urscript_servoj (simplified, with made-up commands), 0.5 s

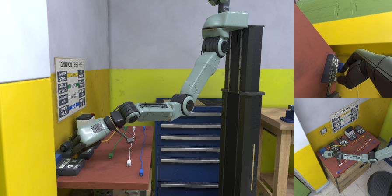R joints -25 39 59 -37 -45 -14, 861 225 68, 52 -54 -67, 78 61 12, 3, tips 21 39 149, 22 68 150, 8 54 76, -13 52 67. Torso joints 669. Base. Camera 900 1191 413, -33 -94 -14, -94 33 0
servoj([-0.4281, 0.6819, 1.0240, -0.6459, -0.7795, -0.2405])
rq_move(248)
set_thumb([0.021, 0.039, 0.149])
set_index([0.022, 0.068, 0.150])
set_middle([0.008, 0.054, 0.076])
set_ring([-0.013, 0.052, 0.067])
set_torso([0.669])
set_base([0.000, 0.000, 0.0000])

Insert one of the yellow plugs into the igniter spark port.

servoj([-0.4241, 0.6803, 0.9862, -0.6647, -0.7489, -0.2137])
rq_move(255)
set_thumb([0.022, 0.051, 0.145])
set_index([0.024, 0.056, 0.146])
set_middle([0.008, 0.054, 0.075])
set_ring([-0.013, 0.052, 0.068])
set_base([0.000, 0.000, -0.0001])
